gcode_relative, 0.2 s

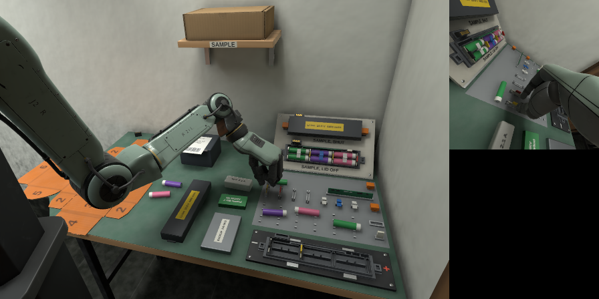R 331 -469 50, -4 -6 -100, -49 -87 7, 3, tips 20 40 149, 21 73 150, 8 52 89, -13 48 79. Base. Camera -344 -315 578, 86 -4 -51, -9 -99 -6

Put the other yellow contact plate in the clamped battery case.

G91 G1 X0.5 Y0.1 Z-0.5 A0.0 B0.0 C0.0 S3.5
